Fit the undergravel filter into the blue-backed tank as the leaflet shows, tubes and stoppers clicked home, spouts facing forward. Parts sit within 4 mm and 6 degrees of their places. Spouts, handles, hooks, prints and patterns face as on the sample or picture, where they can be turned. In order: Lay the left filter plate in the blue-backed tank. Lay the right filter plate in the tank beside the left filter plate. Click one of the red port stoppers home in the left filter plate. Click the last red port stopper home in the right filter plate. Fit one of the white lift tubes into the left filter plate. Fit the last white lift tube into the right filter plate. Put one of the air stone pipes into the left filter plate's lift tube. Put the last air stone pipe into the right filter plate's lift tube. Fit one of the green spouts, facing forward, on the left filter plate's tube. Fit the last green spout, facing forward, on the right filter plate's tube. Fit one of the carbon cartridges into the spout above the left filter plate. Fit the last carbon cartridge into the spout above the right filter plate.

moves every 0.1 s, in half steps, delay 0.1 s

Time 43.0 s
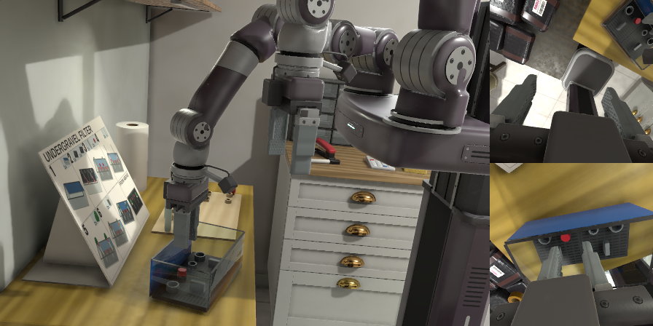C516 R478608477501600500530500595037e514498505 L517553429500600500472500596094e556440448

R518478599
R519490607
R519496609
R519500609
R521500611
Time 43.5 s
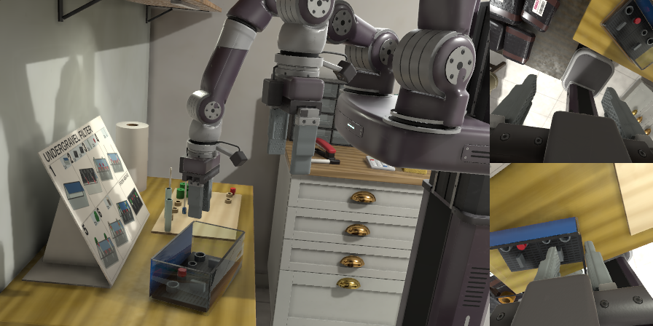C516 R483605505501600499530500595037e509485519 L517552429500600500472500596094e556440448

R521500609
R519500609
R519500609502500502500
R521500609
R519500609
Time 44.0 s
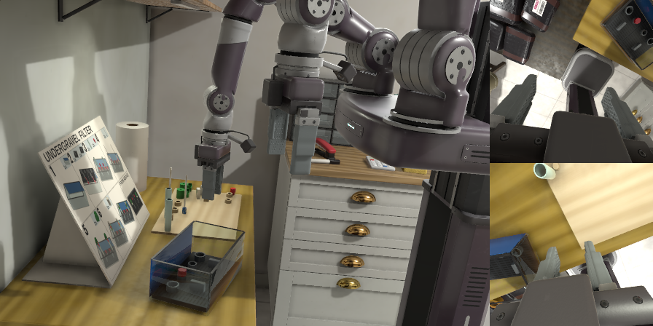C516 R488605533501600500530500596037e505480537 L517552429500600500472500596094e556440448

R519502611
R521502611
R519502609
R519504609
R519508609
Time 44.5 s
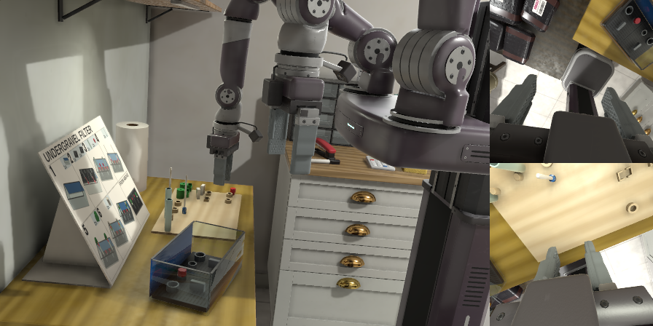C516 R493606566501600500530500596037e504480561 L517552430500600500472500596094e556440448

R519510609
R517512607
R517516607
R516522605
R514530603
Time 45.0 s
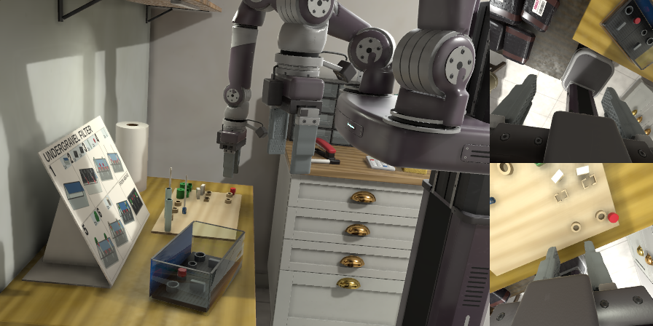C516 R498610591501600499530500595037e508484586 L517552430500600500472500596094e556440448

R513542587502500502500
R512550567
R508546540
R503532516
R500516504
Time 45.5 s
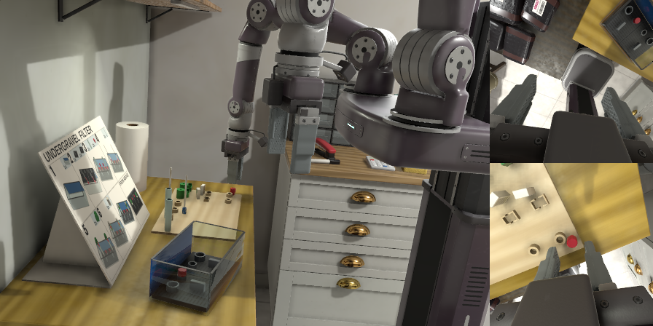C516 R500622606500600500530500596037e511496598 L517552430500600500472500596094e556440448

hold
hold
hold
hold
hold
R502500498
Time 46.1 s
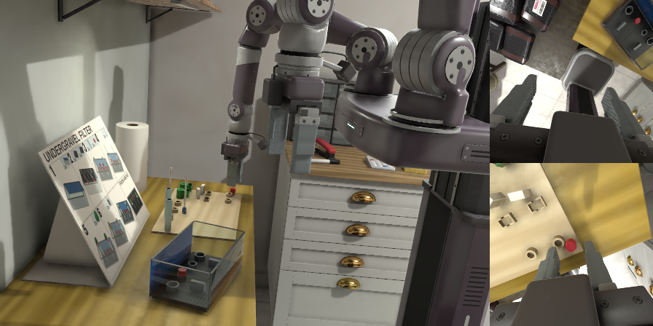C516 R500622606500600500530500595037e511497598 L517552430500600500472500596094e556440448

hold
R502498498
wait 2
R502510500
R502522500
R502526498
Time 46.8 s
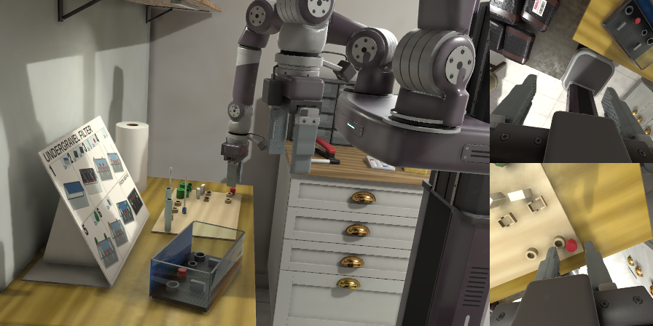C516 R500624606500600500530500595037e511499598 L517552430500600500472500596094e556440448

R500520498
R502510498
R502502500
hold
hold
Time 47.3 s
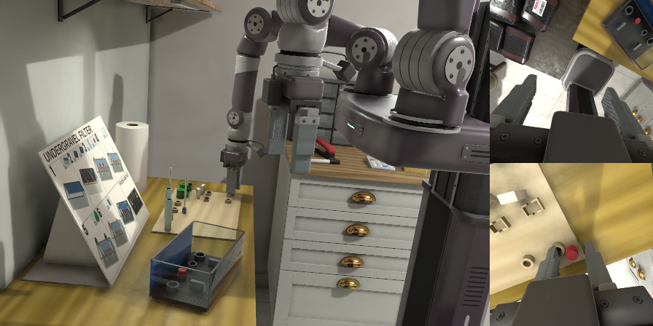C516 R500628606500600500530500595037e511502598 L517552430500600500472500596094e556440448

R502498500500500500463
hold
hold
hold
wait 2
R502482498
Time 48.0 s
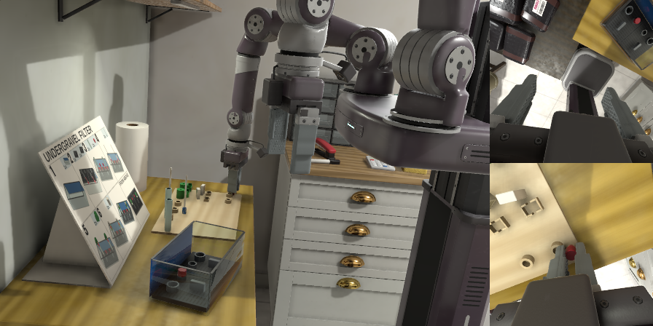C516 R500628606500600500530500595014e511502598 L517552430500600500472500596094e556440448

R502466498
R500456494
R499450484
R496442460
R492436436
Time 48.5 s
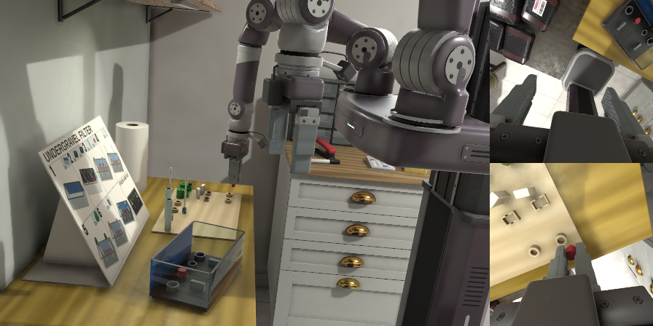C516 R500616602500600501530500596014e511490594 L517552430500600500472500596094e556440448

R489446417
R488458405498500500500
R488470399
R488478397
R486484395
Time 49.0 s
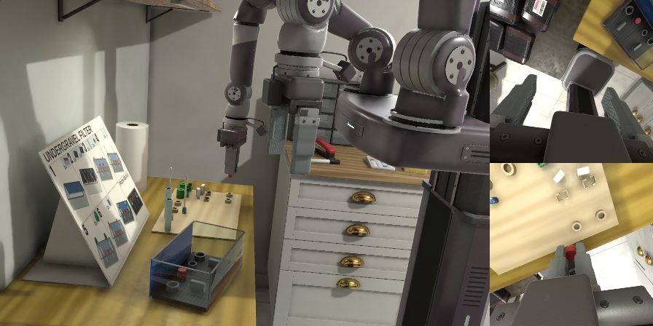C516 R496606580500600500530500595014e506479573 L517552430500600500472500596094e556440448

R482486395
R480490397
R482492395
R482494395
R479496393
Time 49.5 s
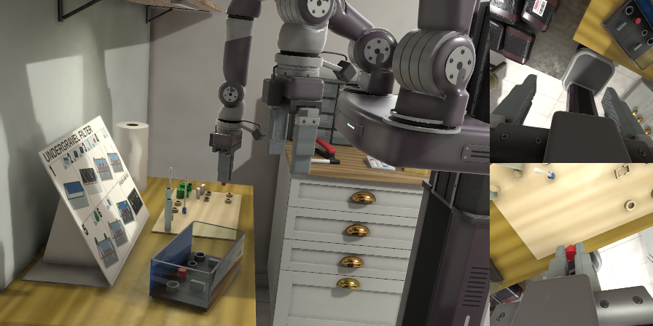C516 R492604551500600500530500595014e504478549 L517552430500600500472500596094e556440448

R481498393
R485500395
R487500395
R485498395
R486498395
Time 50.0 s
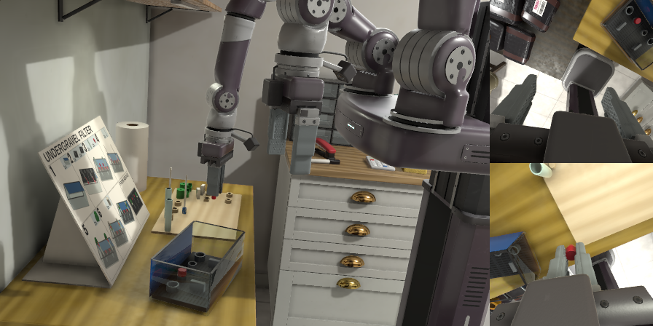C516 R487604523500600501530499595014e508480527 L517552429500600500472500596094e556440448

R486500395
R483502393
R486506397
R488520405
R489538417496500500500
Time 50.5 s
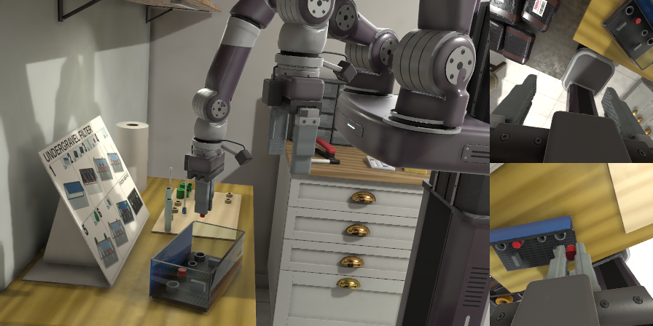C516 R483605495500600501530499595014e513488511 L517552429500600500472500596094e556440448

R492556440
R494566462
R497556482
R500538494
R502520500
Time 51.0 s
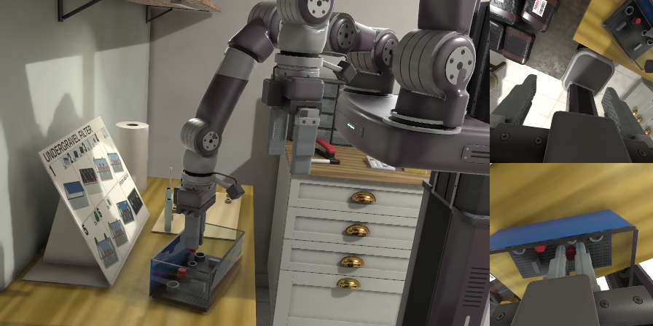C516 R481619483500600500530500595014e512505506 L517552429500600500472500596094e556440448

hold
hold
hold
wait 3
R502498504
hold
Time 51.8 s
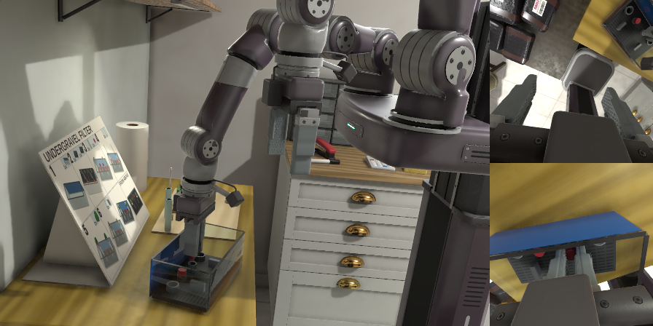C516 R481621483500600500530500595014e512506506 L517553429500600500472500596094e556440448

hold
R500498502
hold
R502502502500500498500
R502506502
R502510504500500498500
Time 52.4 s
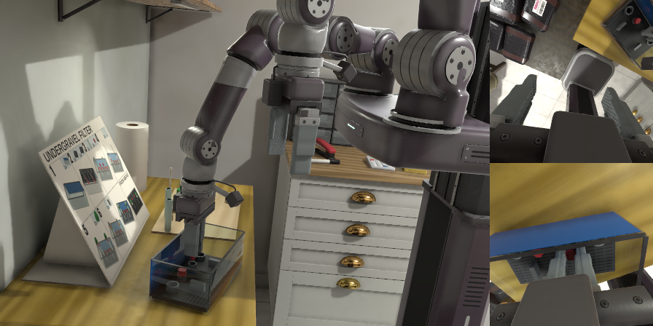C516 R481622483501600500530500595014e512507506 L517553429500600500472500596094e556440448

R502512504
R500514502
R500514502
R502512502
R502512502
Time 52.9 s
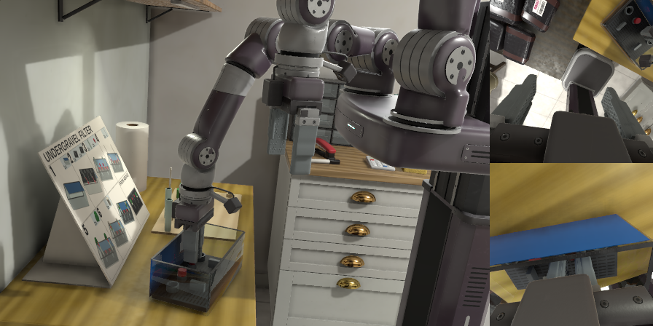C516 R481626483502600500530499595014e512511506 L517552429500600500472500596094e556440448

R500514502
R502520502
R502528502
R500532502
R500534502
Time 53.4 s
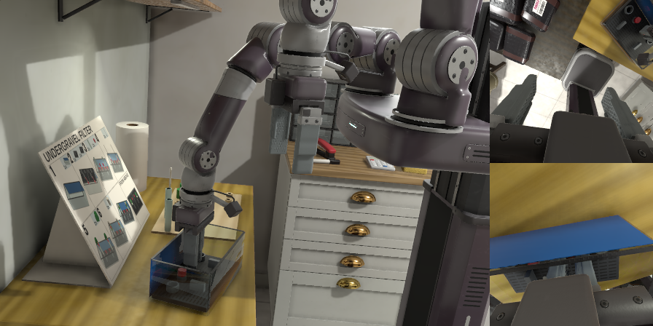C516 R481627483501600500530500595014e512513506 L518552430500600500472500596094e555440448

hold
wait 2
R502526504
R502512504
R502500502
R502492502
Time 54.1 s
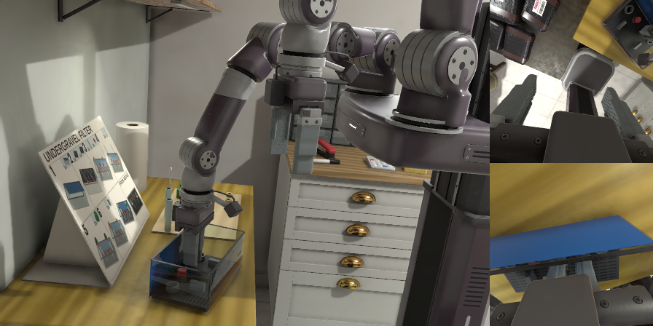C516 R481627483501600500530500595014e512512506 L517553429500600500472500596094e556440448

R502488502
hold
hold
hold
R500498502
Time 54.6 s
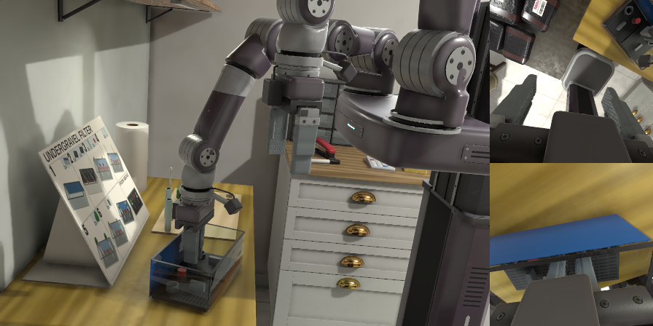C516 R481625483502600500530500595014e512510506 L517552429500600500472500596094e556440448

R500502502
R500506500
R500508500500500500517
hold
hold
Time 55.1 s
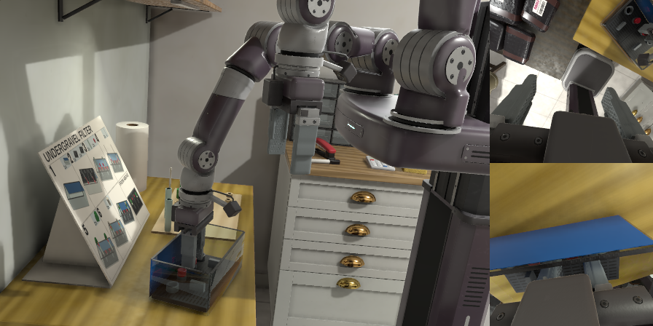C516 R481627483502600500530499595031e512512506 L517552429500600500472500596094e556440448

hold
R502488502
R502470502
R502458502
R502454502
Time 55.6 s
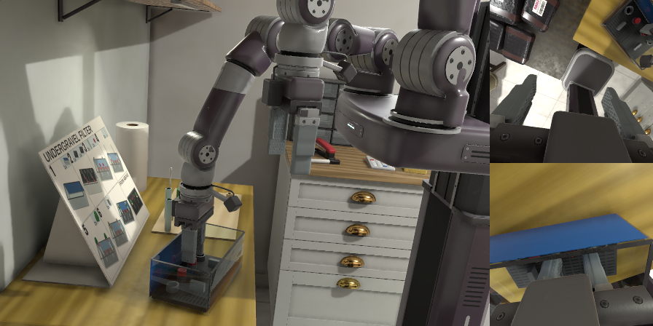C516 R481621483502600500530500595031e512507506 L517552429500600500472500596094e556440448

R500452504
R499450510502500504500
R492448527502500506506
R481450547502502506500
R470460568502500508500
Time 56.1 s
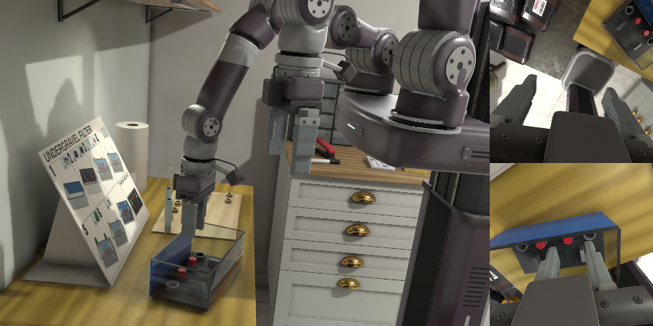C516 R478608489498600501530500595037e512493510 L517552429500600500472500596094e556440448

R463476584502500508500
R462490593502500508500
R460496595505500510500
R458498595505500510500
R460500593503500510500
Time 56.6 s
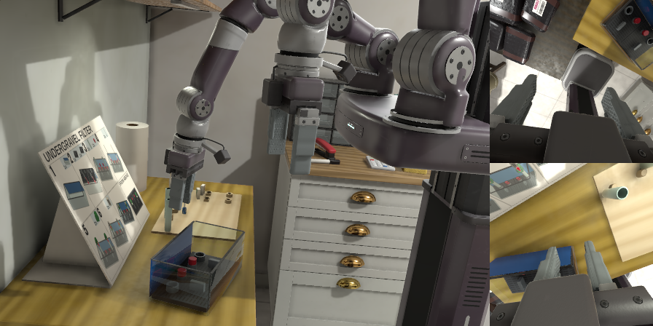C516 R467605513490599503530500595037e506488524 L517552429500600500472500596094e556440448

R461500591503500510500
R467500578504500508500
R474504560504500506500
R486510537
R493508516
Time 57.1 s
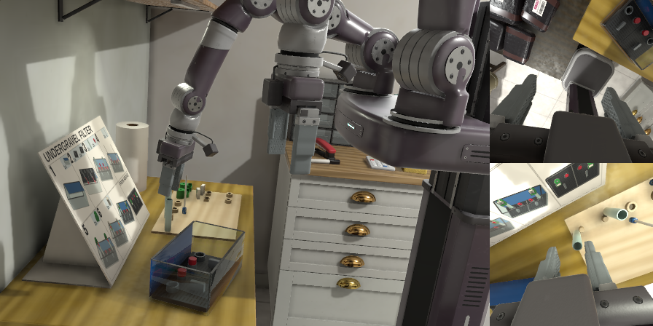C516 R459606531484599505530500596037e502489535 L517552430500600500472500596094e556440448

R498502506500500502500
hold
hold
hold
R508508500
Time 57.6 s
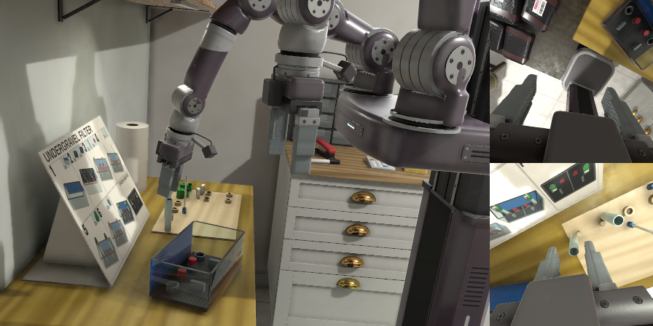C516 R459607532484599505530500596037e502489536 L517552430500600500472500596094e556440448

R514518499
R510528499
R504532500
R504530502
R502522502
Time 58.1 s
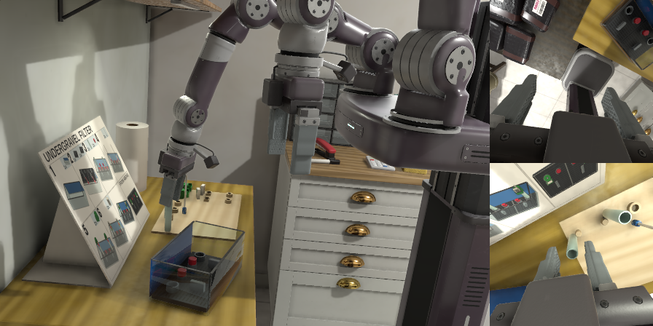C516 R461615531484599505530500596037e501495535 L517552429500600500472500596094e556440448

R502512502
hold
hold
hold
R500498500500500500463
hold
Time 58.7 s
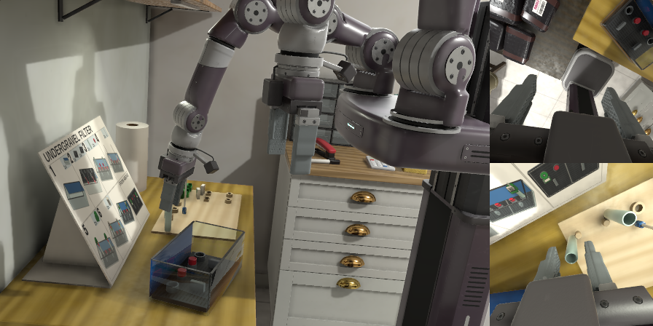C516 R461616531484599505530500596025e500497535 L517552429500600500472500596094e556440448

hold
hold
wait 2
R504482502
R504466502
R502458498
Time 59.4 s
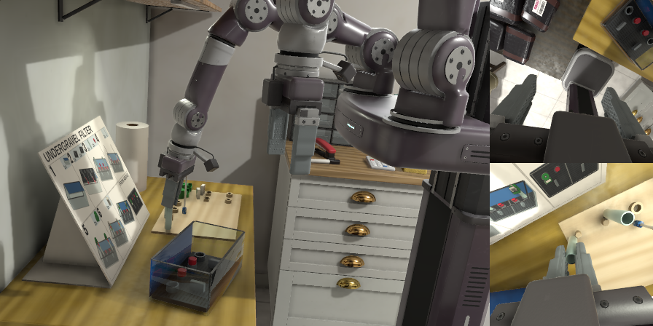C516 R461612531483598505530500595015e501493535 L517552430500600500472500596094e556440448

R504456492
R506446474
R511442451
R516446429
R519456413
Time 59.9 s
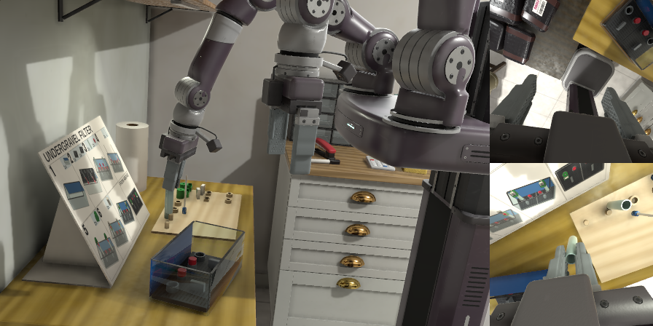C516 R463598521483598505530500595015e507482529 L517552430500600500472500596094e556440448

R520466405
R520474401
R520482401
R520488403
R520490401
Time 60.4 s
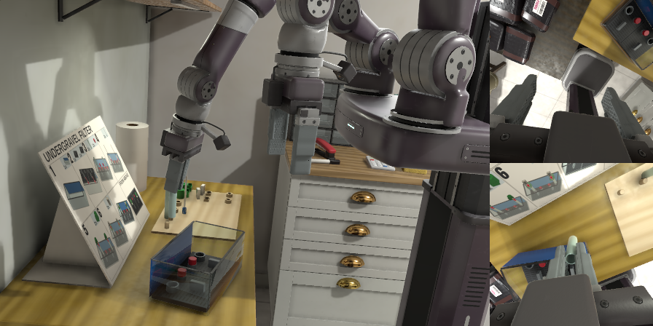C516 R467592494484598506530499595015e514481514 L517552429500600500472500596094e556440448

R520492401
R520494409
R517496419
R514498435
R511502451
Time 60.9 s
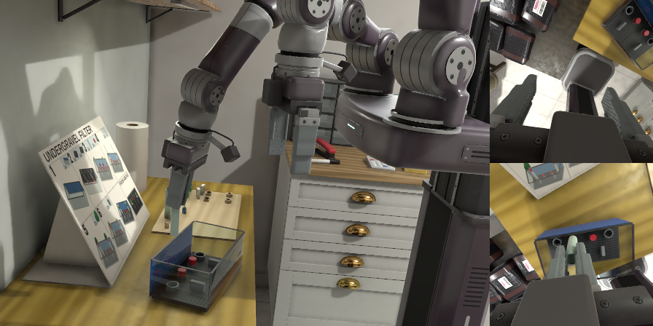C516 R472591470484598506530499595015e520489501 L517553429500600500472500596094e556440448

R510516459
R510534459
R506554470498500502500
R505568482
R502558492
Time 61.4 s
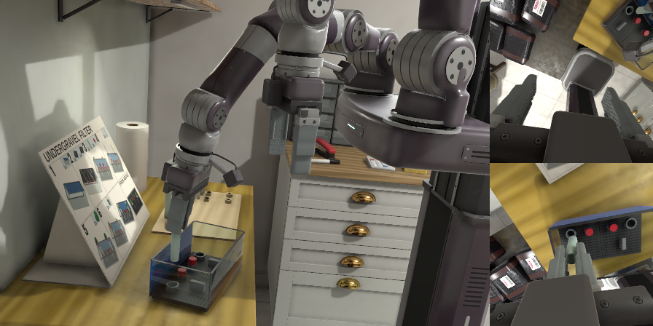C516 R473603460483598506530499595015e521503496 L517553429500600500472500596094e556440448

R500538500
R500518502
hold
hold
hold
R502504504
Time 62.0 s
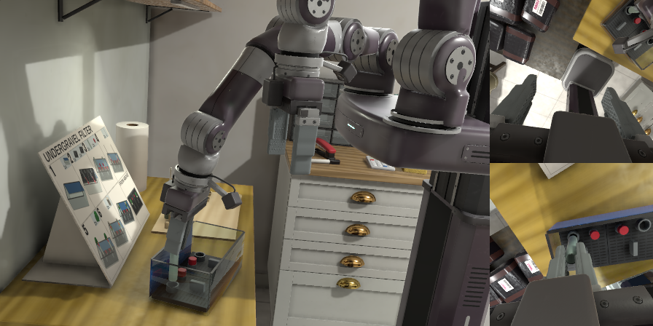C516 R473608460483598505530500595015e521508496 L517552429500600500472500596094e556440448

R500508504498500500500
R500512504
R502512504
R502512502
R502512502
